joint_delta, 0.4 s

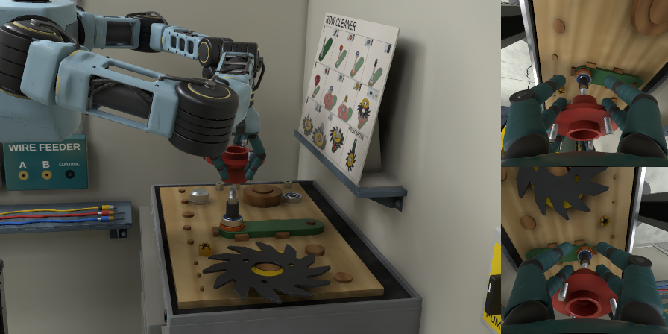R joints 74 26 -76 104 78 -97 -98, 430 -41 187, 1 4 -100, -99 11 0, 32, tips 19 -24 132, 19 24 131, -19 25 131, -19 -24 131. L joints 84 51 -90 117 88 -75 -101, 426 110 180, 4 -23 -97, 98 21 -1, 50, tips 18 33 131, 19 -33 131, -19 -34 131, -19 34 131. Torso joints 900. Base. Camera 217 -1198 563, 19 93 -30, 98 -19 4

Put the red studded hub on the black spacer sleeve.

R471502479503468535499501i500500500m500498500r500505499 L469492477500457536505501t500500500i500500500m500507499r500483497
